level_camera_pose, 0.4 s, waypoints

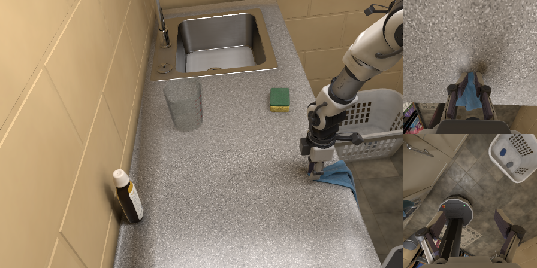R 559 705 1073, 0 100 0, 70 0 72, 96. L 222 786 633, -3 100 0, -1 0 100, 21. Camera 803, -8 69 72, 99 11 0
R640676518500600500570500572096 L555697408497600500499500600021

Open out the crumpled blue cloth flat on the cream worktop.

L555697408497600500498500600020
